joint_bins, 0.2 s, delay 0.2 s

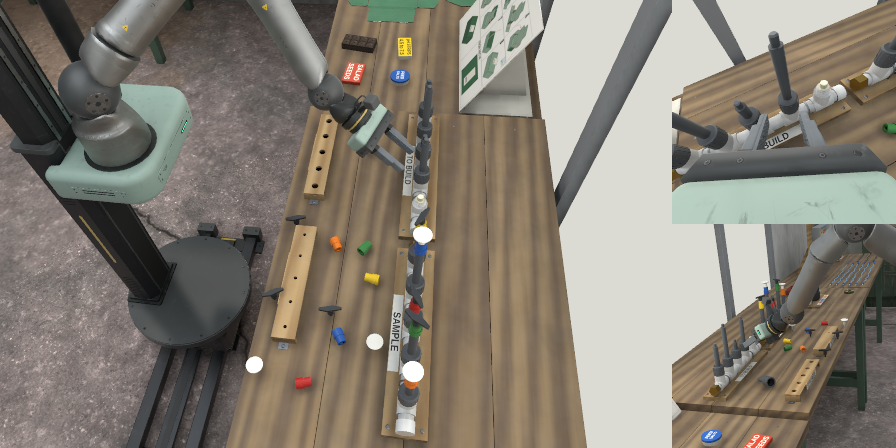R joints -42 51 -38 111 19 -20 30, 686 46 105, 79 -24 -57, -35 -93 -9, 44. Torso joints 536. Camera 700 -746 959, -13 57 -81, 99 15 -5

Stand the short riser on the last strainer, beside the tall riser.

157 114 162 125 111 151 132 109 128
